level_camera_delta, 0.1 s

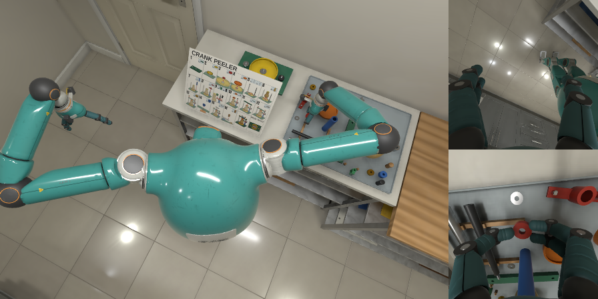R 407 1080 510, -1 100 0, 46 0 89, 22, tips 0 -22 130, 12 16 130, -12 17 131. L -510 854 371, 0 100 0, 100 0 9, 126, tips 0 75 145, 12 -74 147, -12 -74 147. Base. Camera 1131, 0 95 30, 100 0 0

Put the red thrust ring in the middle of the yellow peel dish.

R470484539499513500485t500505498i500497499m500495498 L500500500 B500500500
